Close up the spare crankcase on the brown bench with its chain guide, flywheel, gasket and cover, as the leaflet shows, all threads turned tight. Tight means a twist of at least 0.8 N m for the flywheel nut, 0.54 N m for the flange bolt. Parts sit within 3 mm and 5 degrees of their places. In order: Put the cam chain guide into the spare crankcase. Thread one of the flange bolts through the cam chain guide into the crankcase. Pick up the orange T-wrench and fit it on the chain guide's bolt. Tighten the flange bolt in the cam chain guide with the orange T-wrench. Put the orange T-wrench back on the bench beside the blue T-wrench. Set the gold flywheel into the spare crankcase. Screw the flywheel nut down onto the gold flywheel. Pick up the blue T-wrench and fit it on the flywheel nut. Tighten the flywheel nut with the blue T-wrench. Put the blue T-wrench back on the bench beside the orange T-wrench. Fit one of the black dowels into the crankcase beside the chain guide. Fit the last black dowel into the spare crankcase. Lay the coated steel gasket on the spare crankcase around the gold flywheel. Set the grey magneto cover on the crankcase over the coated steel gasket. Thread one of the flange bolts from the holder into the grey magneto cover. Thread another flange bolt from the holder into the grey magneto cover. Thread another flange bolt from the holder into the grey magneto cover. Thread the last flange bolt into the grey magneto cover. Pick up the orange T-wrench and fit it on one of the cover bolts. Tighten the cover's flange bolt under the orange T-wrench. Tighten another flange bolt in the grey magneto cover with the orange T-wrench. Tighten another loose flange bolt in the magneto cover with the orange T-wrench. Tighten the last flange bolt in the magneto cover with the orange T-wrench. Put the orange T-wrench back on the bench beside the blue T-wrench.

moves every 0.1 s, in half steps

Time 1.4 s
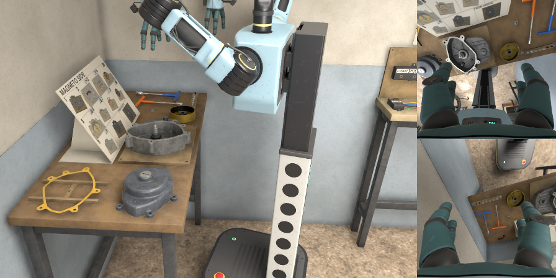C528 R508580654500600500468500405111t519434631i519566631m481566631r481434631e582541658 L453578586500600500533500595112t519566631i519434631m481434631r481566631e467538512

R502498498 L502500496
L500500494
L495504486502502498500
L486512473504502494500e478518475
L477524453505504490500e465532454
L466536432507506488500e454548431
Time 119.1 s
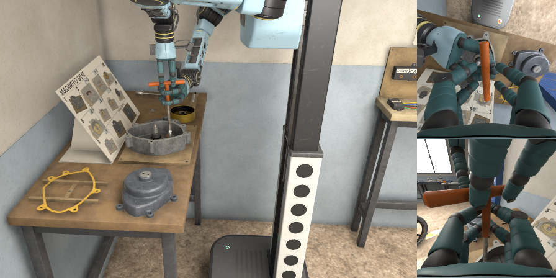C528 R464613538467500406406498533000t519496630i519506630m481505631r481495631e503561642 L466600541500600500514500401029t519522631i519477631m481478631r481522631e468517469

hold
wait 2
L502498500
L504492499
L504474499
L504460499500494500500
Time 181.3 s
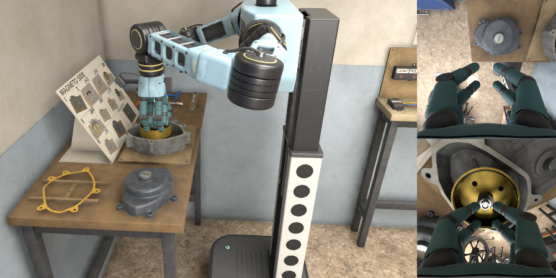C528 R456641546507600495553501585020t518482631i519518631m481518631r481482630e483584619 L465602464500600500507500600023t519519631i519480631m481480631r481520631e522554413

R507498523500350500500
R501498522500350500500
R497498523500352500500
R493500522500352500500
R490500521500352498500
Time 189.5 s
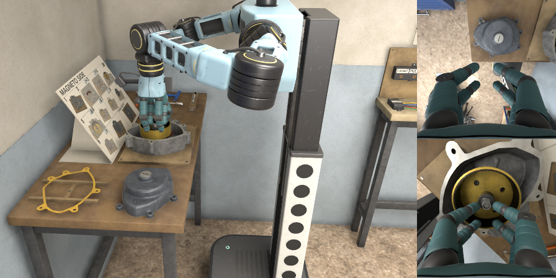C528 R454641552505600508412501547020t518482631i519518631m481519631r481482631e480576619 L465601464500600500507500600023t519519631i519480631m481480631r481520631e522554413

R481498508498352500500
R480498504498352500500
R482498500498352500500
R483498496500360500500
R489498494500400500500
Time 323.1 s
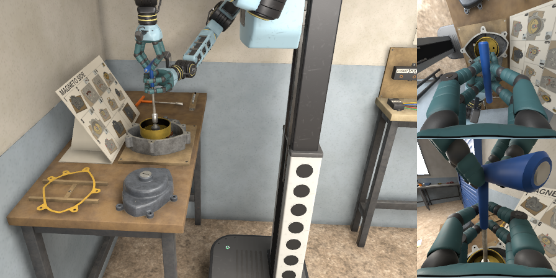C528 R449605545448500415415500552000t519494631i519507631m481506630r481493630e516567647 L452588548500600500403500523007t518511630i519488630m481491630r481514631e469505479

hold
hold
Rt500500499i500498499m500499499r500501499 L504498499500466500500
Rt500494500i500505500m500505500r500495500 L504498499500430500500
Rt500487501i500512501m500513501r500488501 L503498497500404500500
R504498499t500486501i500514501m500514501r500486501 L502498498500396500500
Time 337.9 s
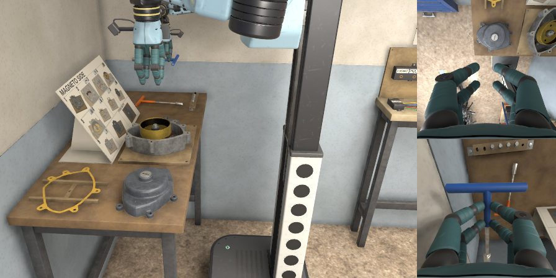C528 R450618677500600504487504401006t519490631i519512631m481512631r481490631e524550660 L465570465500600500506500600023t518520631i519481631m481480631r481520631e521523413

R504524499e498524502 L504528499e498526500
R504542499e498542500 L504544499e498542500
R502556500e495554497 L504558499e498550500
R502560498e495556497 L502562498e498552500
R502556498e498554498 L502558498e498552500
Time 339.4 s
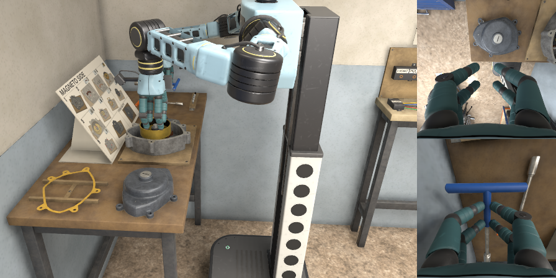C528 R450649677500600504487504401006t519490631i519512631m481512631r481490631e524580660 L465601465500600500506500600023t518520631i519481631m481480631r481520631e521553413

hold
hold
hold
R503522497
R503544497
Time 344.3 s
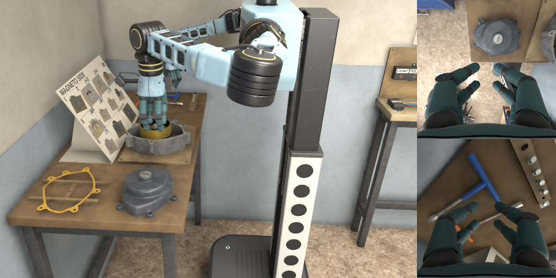C528 R454648666495600499576503435026t519479631i519521631m481521631r481479631e532574664 L465601465501600500506500600023t518520631i519481631m481480631r481520631e521553413

R520494479494402501500
R520494481496402501500
R519494484496402499500
R519496486496402499500
R520496488496402499500
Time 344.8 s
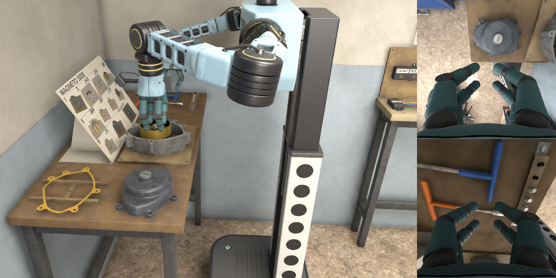C528 R458647661498600493600502508026t519479631i519521631m481521631r481479631e533572665 L465601465500600500506500600023t518520631i519481631m481480631r481520631e521553413

R520496489496402499500
R519496492495402497500
R519496494497402497500
R520496498497402497500
R520498500497402497500
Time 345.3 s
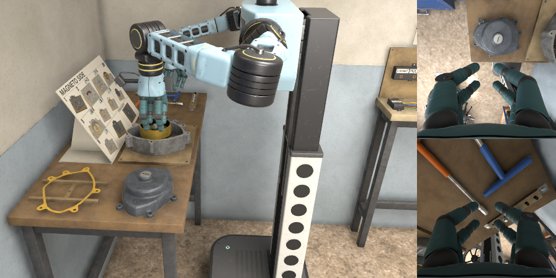C528 R462647659506599492569502572026t519479631i519521631m481521631r481479631e533572665 L465601465500600500506500600023t518520631i519481631m481480631r481520631e521553413

R521498502497402497500
R521498504499402496500
R520496506499402496500
R520496508499402496500
R521498510501402496500
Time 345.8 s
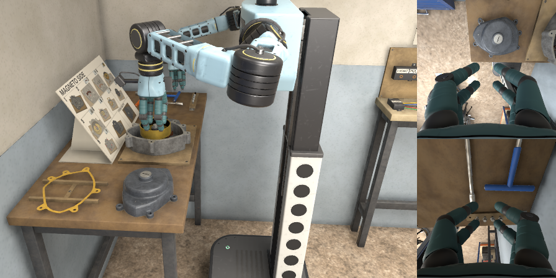C528 R467646661513599498504501600026t519479631i519521631m481521631r481479631e533571665 L465601465500600500506500600023t518520631i519481631m481480631r481520631e521553413

R523498513502402498500
R524498515502402498500
R522498518502402498500
R523498520503402495500
R523498522503402497500
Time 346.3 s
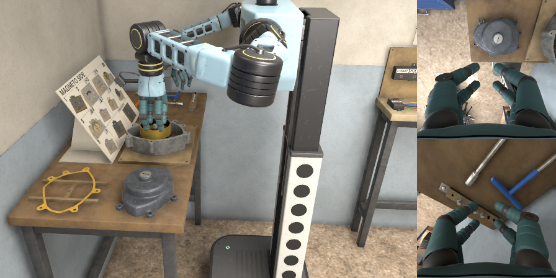C528 R471646664512599509437501578026t519479631i519521631m481521631r481479631e536567666 L465601465500600500506500600023t518520631i519481631m481480631r481520631e521553413

R524496526503402497500
R524498527504402499500
R525498531504406499500
R523498532502416500500
R518496525502444500500
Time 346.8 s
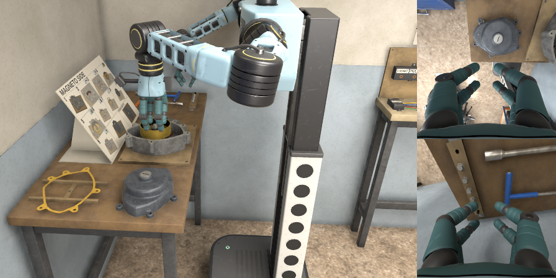C528 R475646671503598518402500519026t519479631i519521631m481521631r481479631e542558667 L465601465500600500506500600023t518520631i519481631m481480631r481520631e521553413

hold
R505498503500490500500
hold
hold
hold
Rt500498501i500502501m500502501r500498501
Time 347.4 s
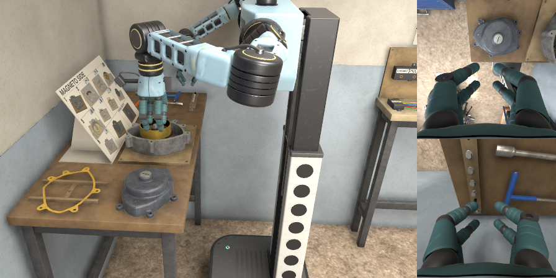C528 R476646672501598519400500506026t519479631i519521631m481521631r481479631e543555667 L465601465500600500506500600023t518520631i519481631m481480631r481520631e521553413

Rt500487503i500512503m500513503r500487503
R502500500t500474503i500529503m500529503r500471503
Rt500464500i500537500m500539500r500462500
Rt500468497i500534497m500534497r500466497
hold
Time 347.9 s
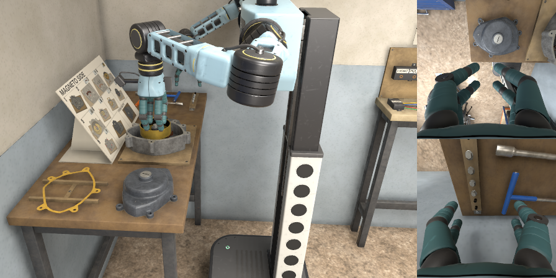C528 R476646672501598519400500506096t519443633i519555634m481556634r481444634e543555667 L465601465500600500506500600023t518520631i519481631m481480631r481520631e521553413

hold
hold
hold
R502494500 L502496500
R502484500e498488500 L502484500e498484500
R502466500e498470500 L502468500e498468500
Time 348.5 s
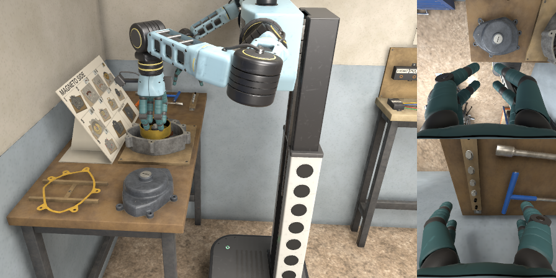C528 R476646672501598519400500506111t519435631i519566631m481566631r481434631e543554667 L465601465500600500506500600023t518520631i519481631m481480631r481520631e521553413

R502448500e500454500 L504450499e498454500
R502438500e502446500 L504440499e498448500
R502440498e500448500 L503440497e498448500
R502446498e498450500 L502446498e498448500
R502448500e498450500 L502448498e498448500
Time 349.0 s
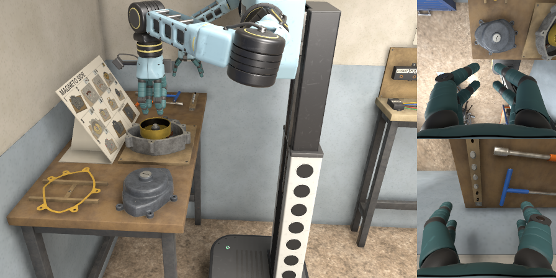C528 R476634672501598519400500506111t519435631i519566631m481566631r481434631e543544667 L465589465500600500506500600023t518520631i519481631m481480631r481520631e521543413

R502448500e498450500 L502448500e498446500
R502446500e498448500 L502446500e498444500
R502446500e498448500 L502448500e498444500
R504454499e496452501 L502454500e500446500
R504468499e496466501 L502468500e500458500
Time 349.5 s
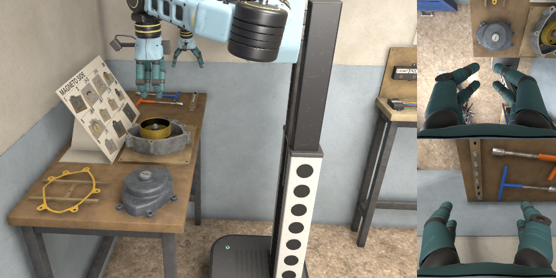C528 R476624672501598519400500506111t519435631i519566631m481566631r481434631e543532667 L465579465501600500506500600023t518520631i519481631m481480631r481520631e521531413

hold
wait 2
R502498500
hold
hold
R502492500t500512500i500488500m500488500r500512500
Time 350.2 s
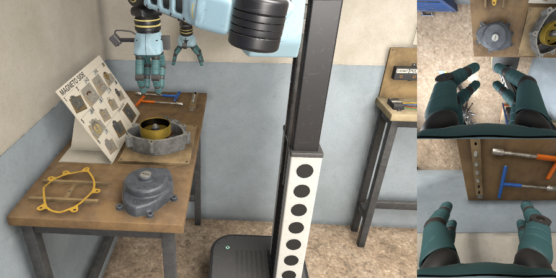C528 R476621672501598519400500506111t519435631i519565631m481566631r481434631e543530667 L465576465500600500506500600023t518520631i519481631m481480631r481520631e521528413

R504486499
R507488503t500511500i500489500m500488500
R509498504t500510499i500489499m500489499r500509499
R511510506t500511498i500489499m500489499r500510500
R512518508t500511492i500489494m500488493r500511497
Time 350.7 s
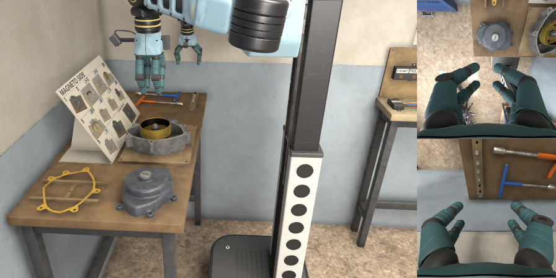C528 R477620673501598519400500506079t519453631i519549631m481549631r481450631e544529667 L465576465500600500506500600023t518520631i519481631m481480631r481520631e521528413

R510524508t500515485i500487487m500486487r500511491
R510526506t500515484i500483483m500483483r500513486
R510528506t499512487i500486485m500487485r500515483
R511530506t500508491i500490489m500490489r500513486
R511534506t500508495i500492493m500492493r500509490
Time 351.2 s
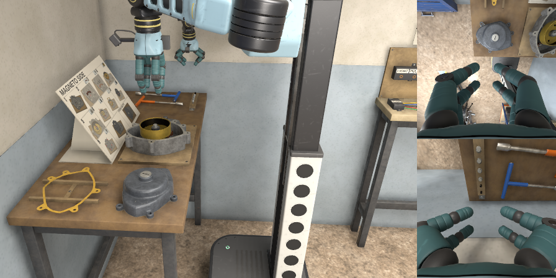C528 R479627675501598519400500506036t519474610i519527612m481527611r481472613e543530667 L465576465500600500506500600023t518520631i519481631m481480631r481520631e521528413

R512536508t500509497i500492496m500492496r500508494
R510536508t500510499i500490498m500490498r500509497
R512538508t500505500i500494499m500495500r500510499
R512538508t500504500i500495499m500495500r500505499
R511538506i500496500m500496500r500505500
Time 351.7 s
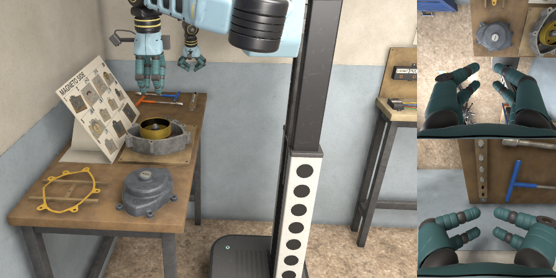C528 R481635677501598519400500506016t519485609i519517609m481517609r481482609e542534667 L465576465500600500506500600023t518520631i519481631m481480631r481520631e521528413

R510536506t500502499i500497498m500497498r500502498
R509534504t500501500i500498500m500498500r500503500
R509534504t500502499i500497498m500497498r500504498
R509532504t500500501i500501501m500501501r500500501
R509530504i500500501m500500501r500500501
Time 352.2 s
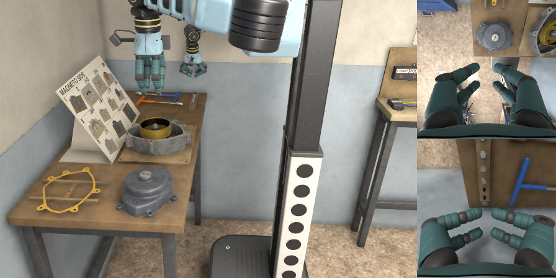C528 R483643678501598519400500506012t519486609i519515608m481514608r481486608e541539667 L465576465500600500506500600023t518520631i519481631m481480631r481520631e521528413

R507530503
R507528503
R507528503
R507524503
R505524503
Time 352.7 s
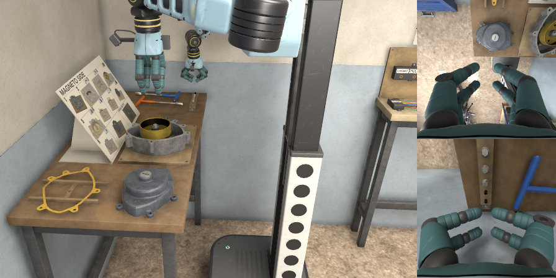C528 R484649679501598519400500506012t519486609i519515609m481515609r481485609e540543666 L465576465500600500506500600023t518520631i519481631m481480631r481520631e521528413

R504522501
R504520501
R504518499
R502518500
R502516502
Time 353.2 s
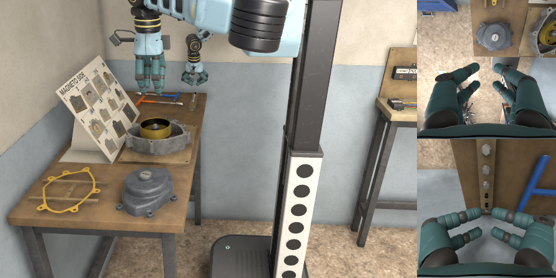C528 R484653679501598519400500506012t519486609i519515609m481515609r481485609e539546666 L465576465500600500506500600023t518520631i519481631m481480631r481520631e521528413

R502516500
R502514500
R502512500
R502510500
R502508500
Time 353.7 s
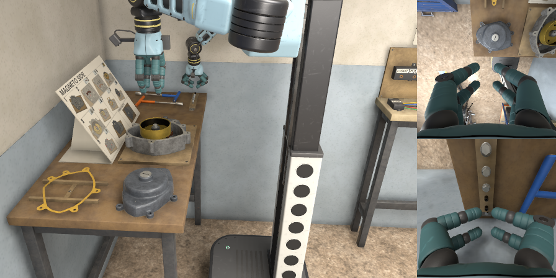C528 R484656679501598519400500506012t519486609i519515609m481515609r481485609e538549665 L465576465500600500506500600023t518520631i519481631m481480631r481520631e521528413

hold
R502502500
hold
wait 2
R504514501
R505530503
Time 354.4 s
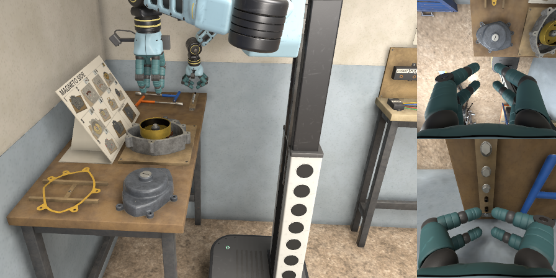C528 R484657679501598519400500506012t519486609i519515609m481515609r481485609e538550665 L465576465500600500506500600023t518520631i519481631m481480631r481520631e521528413

R505538503
R502538502
R502530502
R502524502
R502516500
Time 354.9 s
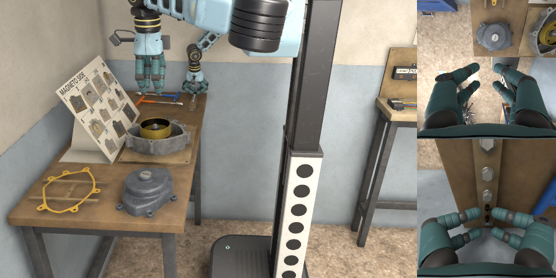C528 R485665680501598519400500506012t519486609i519515609m481515609r481485609e536556663 L465576465500600500506500600023t518520631i519481631m481480631r481520631e521528413

R502510500
R500506500
R500504500
R500504500
Rt500499500 L502500500
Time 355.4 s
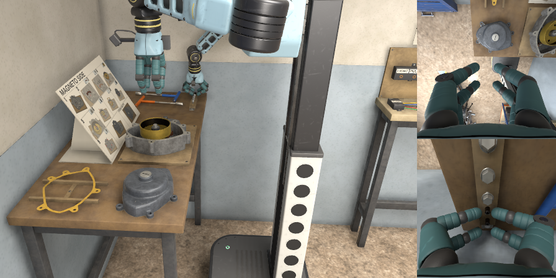C528 R485666680501598519400500506012t519486609i519515609m481515609r481485609e536557662 L465576465500600500506500600023t518520631i519481631m481480631r481520631e521528413

hold
Ri500500501
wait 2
R502504500t500500501
R502506500
Ri500501502
Rt500500502
hold
Rt500499502
R502506500502500500500i500501502
hold
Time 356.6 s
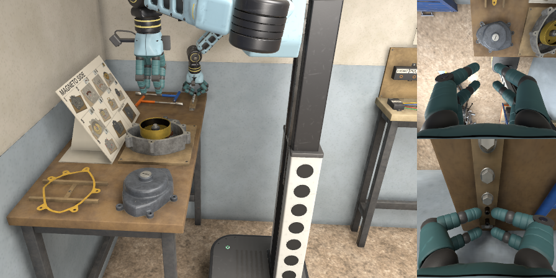C528 R485666680501598519400500506012t518486609i519514609m481515609r481485609e536557662 L465576465500600500506500600023t518520631i519481631m481480631r481520631e521528413

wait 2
R502504498
R502502498
R500498498i500501503
R500496498
R499494496i500502502
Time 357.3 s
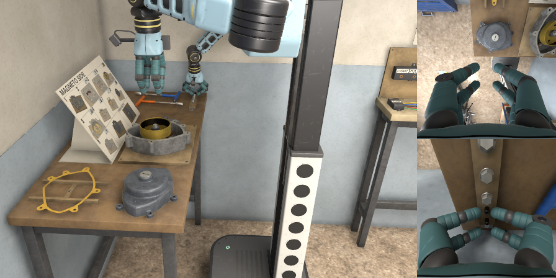C528 R484666680501598519400500506012t518485610i519514610m481515609r481485609e536557662 L465576465500600500506500600023t518520631i519481631m481480631r481520631e521528413

R501494496
R502494498t500500499
Ri500500499
R502496500i500499498
hold
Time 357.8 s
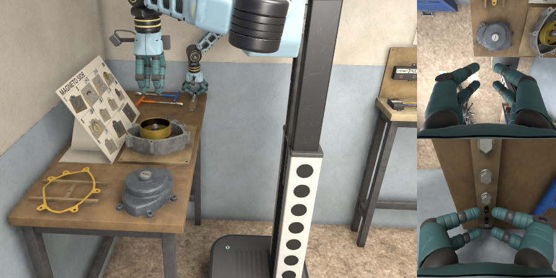C528 R484665680501598519400500506013t518485609i519515610m481515609r481485609e536556662 L465576465500600500506500600023t518520631i519481631m481480631r481520631e521528413

hold
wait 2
Rt500505500i500495500m500495500r500505500
hold
Rt500505500i500495500m500495500r500505500
Rt500505500i500495500m500495500r500505500
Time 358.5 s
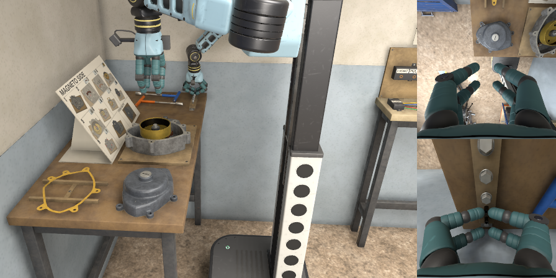C528 R484665680501598519400500506003t518490609i519510609m481510609r481490609e536556662 L465576465500600500506500600023t518520631i519481631m481480631r481520631e521528413

Rt500505500i500495500m500495500r500505500
Rt500500499i500500499m500495500r500505500
Rt500501498i500498498m500499498r500501498
R502502502t500502498i500497497m500498497r500502497
Rt500502499
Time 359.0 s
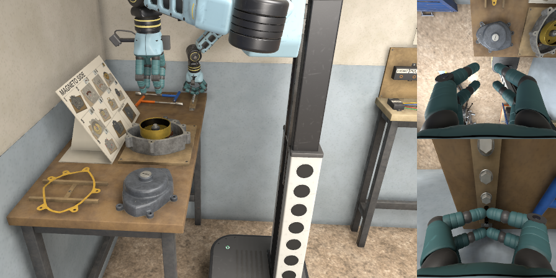C528 R484665680501598519400500506000t518493608i519507608m481507608r481493608e536556662 L465576465500600500506500600023t518520631i519481631m481480631r481520631e521528413

Ri500497499m500497498r500503498
Rt500502499
hold
hold
R502496500
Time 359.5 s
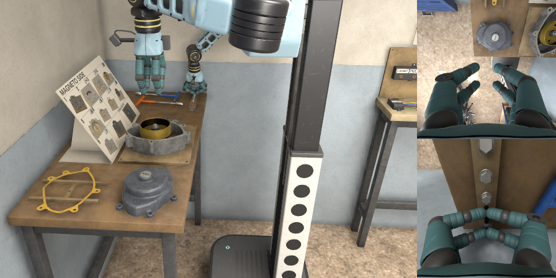C528 R484665680501598519400500506000t518493608i519507608m481506608r481494608e536556662 L465576465500600500506500600023t518520631i519481631m481480631r481520631e521528413

R502492500
R502488500
R502484500
R502480500
R501476496500502500500
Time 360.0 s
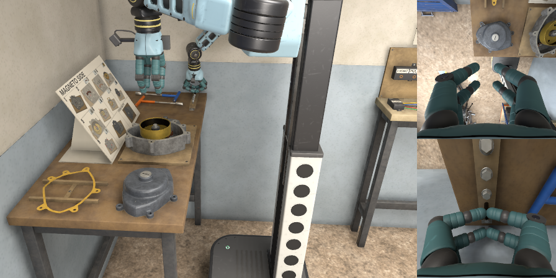C528 R484662680501598519400500506000t518493608i519507609m481506608r481494608e537554663 L465576465500600500506500600023t518520631i519481631m481480631r481520631e521528413

R502464479500506500500
R500454455500512500500
R500450422500520500500t500502499i500496497
R500452396500528500500
R498456378500532500500
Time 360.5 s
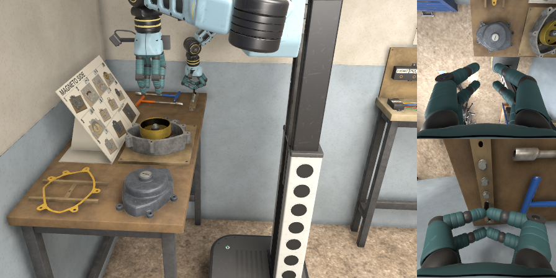C528 R484654669503598519401500516000t518493609i519507609m481506608r481494608e538548665 L465576465500600500506500600023t518520631i519481631m481480631r481520631e521528413

R498460369500536500500
R497464365498536500500
R499468363498536500500
R499470363498534498500
R499472363500534498500
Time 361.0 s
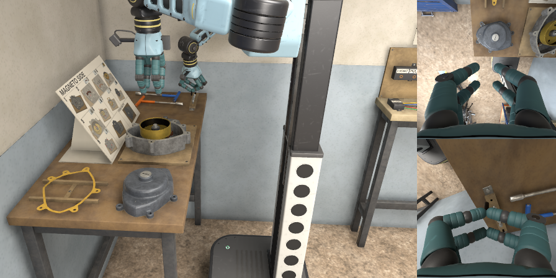C528 R484646638508598517410500543000t519493609i519507609m481506608r481494608e536552664 L465576465500600500506500600023t518520631i519481631m481480631r481520631e521528413

R499474363500536500500
R499476363500536500500
R499478363500536500500
R499480363500534500500
R499482363500534500500
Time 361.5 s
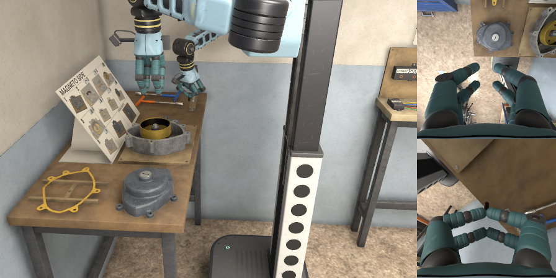C528 R483641608512598515424500565000t519493609i519507609m481506608r481494608e528567655 L465576465500600500506500600023t518520631i519481631m481480631r481520631e521528413

R499482361500534500500
R499486361498536500500e455578416
R499488363498536500500e450564413
R500494367498534500500e439542417
R501496373500532500500e432524423
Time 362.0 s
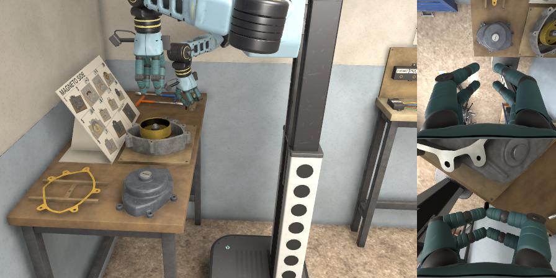C528 R483639579516598511443500582000t519493609i519507609m481506608r481494608e518581639 L465576465500600500506500600023t518520631i519481631m481480631r481520631e521529413

R500504387500530500500e436512430
R500512406500526500500e452510437
R502520432
R503524456498508500500
R503520477
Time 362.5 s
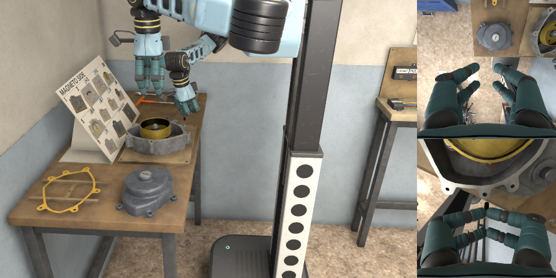C528 R482642562518598509455500589000t519493609i519507609m481506608r481494608e508584626 L465577465500600500506500600023t518520631i519481631m481480631r481520631e521528413

R502512491
R502506500
hold
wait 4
R501500504
hold
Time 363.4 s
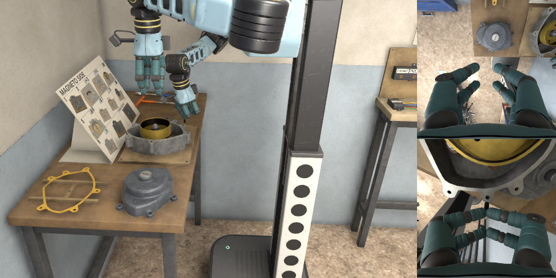C528 R482643561518598509455500589000t519493609i519507609m481506608r481494608e508585625 L465577465500600500506500600023t518520631i519481631m481480631r481520631e521528413

hold
R503500503
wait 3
R498502500
R496504499
R493504497
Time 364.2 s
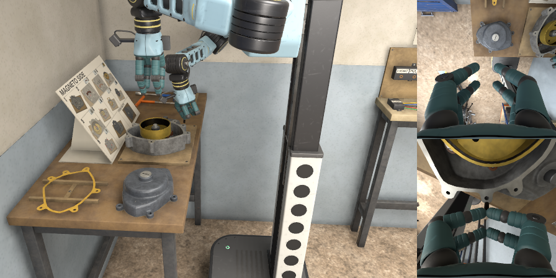C528 R482644561518598509455500589000t519493609i519507609m481506608r481494608e508585624 L465576465500600500506500600023t518520631i519481631m481480631r481520631e521528413

R494506499
hold
R500504500
hold
R502502502
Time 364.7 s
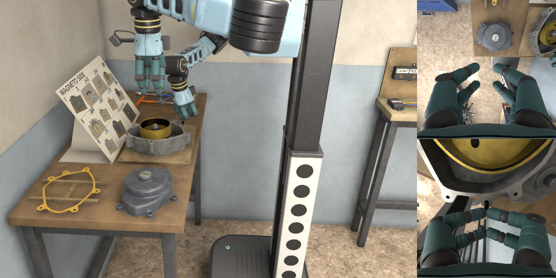C528 R481645561518598509455500589000t519493609i519507609m481506608r481494608e507585624 L465577465500600500506500600023t518520631i519481631m481480631r481520631e521528413

hold
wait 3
R500500500
R500502500
R502504500
R502504502
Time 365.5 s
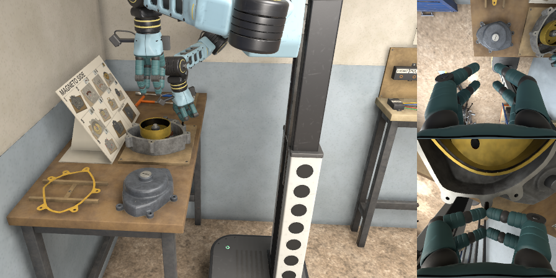C528 R481646561518598509455500589000t519493609i519507609m481506608r481494608e507585623 L465577465500600500506500600023t518520631i519481631m481480631r481520631e521528413

R502504502
R502504502
R502506502
hold
hold
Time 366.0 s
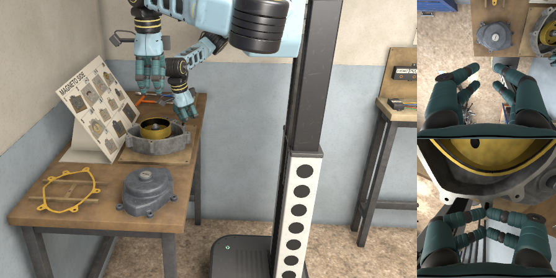C528 R481646561517598509455500589000t519493609i519507608m481506608r481494608e507585623 L465576465500600500506500600023t518520631i519481631m481480631r481520631e521528413

hold
hold
R500504502
hold
R502504502
